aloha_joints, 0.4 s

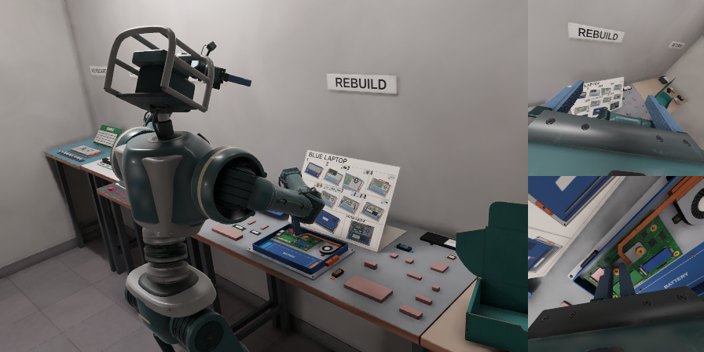R joints 58 -2 -71 58 -128 89 86, 499 39 37, 0 0 -100, -50 -86 0, 12. L joints 91 50 -34 123 -98 82 43, 425 135 583, 74 -56 -37, -57 -82 11, 110. Torso joints 449. Base. Camera -555 -1039 811, 61 71 -34, 73 -68 -11
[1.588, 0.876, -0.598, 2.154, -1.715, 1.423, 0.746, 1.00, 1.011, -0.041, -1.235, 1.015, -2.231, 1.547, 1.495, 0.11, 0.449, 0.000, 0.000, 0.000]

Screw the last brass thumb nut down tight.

[1.588, 0.876, -0.598, 2.155, -1.715, 1.423, 0.746, 1.00, 0.989, -0.049, -1.196, 1.019, -2.270, 1.569, 1.810, 0.07, 0.449, 0.000, 0.000, 0.000]
